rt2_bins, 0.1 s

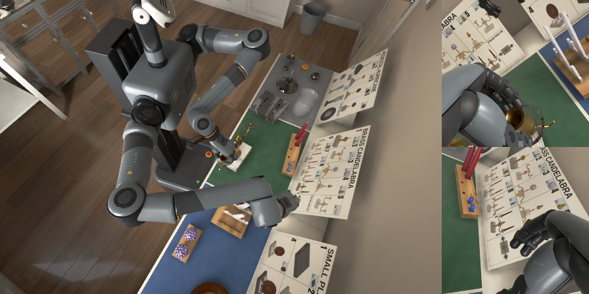R 601 -302 221, 0 -1 -100, 71 71 -1, 60, tips 16 8 124, 27 85 124, 6 85 125, -13 40 66. L 354 -172 187, -2 0 -100, -99 13 2, 31, tips 17 -23 124, 26 -70 125, 6 -71 125, -13 -41 66. Base. Camera 455 -516 996, -14 43 -89, 95 31 0

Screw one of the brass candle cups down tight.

0 128 128 128 128 128 128 95 128 128 128 128 128 128 128 128 128 128 128 128 128 128 128 129 126 166 172 128 128 128 128 128 128 128 128 128 128 128 128 128 128 128
